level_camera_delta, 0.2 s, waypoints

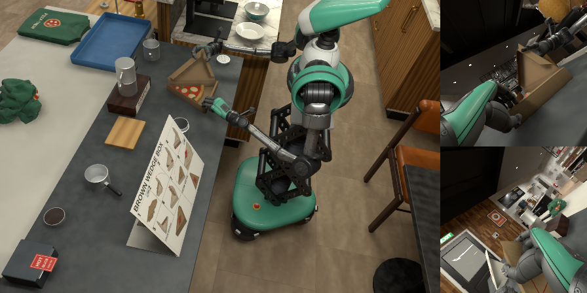R 16 1034 1385, 9 -11 -99, -98 -19 -7, 24, tips 17 21 124, 17 75 125, 7 46 63, -11 43 56, -22 41 51. L 68 1177 1217, -59 65 48, 51 76 -41, 21, tips 15 -29 124, 21 -66 126, 4 -65 125, -12 -65 122, -27 -68 109. Base. Camera 2096, 8 77 63, 99 -10 0

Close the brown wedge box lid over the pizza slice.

R500500500499500500485t501524494i501480496m500500499r500500500l500500500 L500507500500500500499t500500500i500501500m500500500r500500500 B500500500
